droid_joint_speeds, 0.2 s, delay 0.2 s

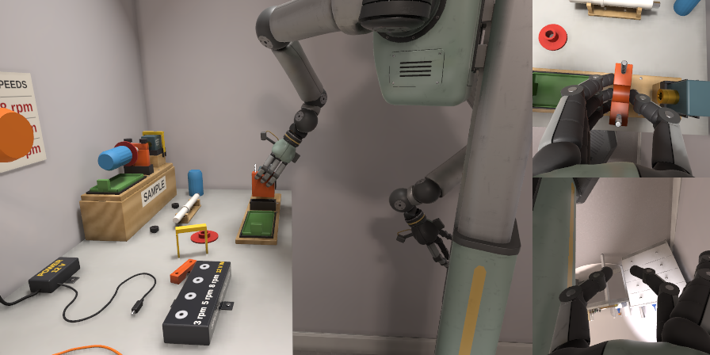R joints -42 15 -28 100 33 -94 87, -41 -223 717, -61 -17 -78, 10 -99 14, 25, tips 0 -22 145, 23 102 129, 0 21 146, -23 101 131. L joints 93 -19 -129 86 -76 -19 -42, 511 -22 947, 49 29 -82, 49 -87 -1, 15, tips 0 17 144, 23 -16 147, 0 -16 147, -23 -16 147. Torso joints 874. Base. Camera -83 851 1241, 54 -80 -27, -83 -56 -1

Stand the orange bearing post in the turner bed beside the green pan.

[0.00, 0.00, 0.00, 0.00, 0.00, 0.00, 0.00, 0.80, 0.000, 0.000, 0.000, 0.000, 0.000, 0.000, 0.000, 0.000, 0.000, 0.000, 0.000, 0.000, 0.00, 0.02, -0.01, 0.00, 0.02, -0.01, -0.01, 1.00, 0.000, 0.000, 0.000, 0.000, 0.000, 0.000, 0.000, 0.000, 0.000, 0.000, 0.000, 0.000, 0.000, 0.000, 0.000, 0.00]
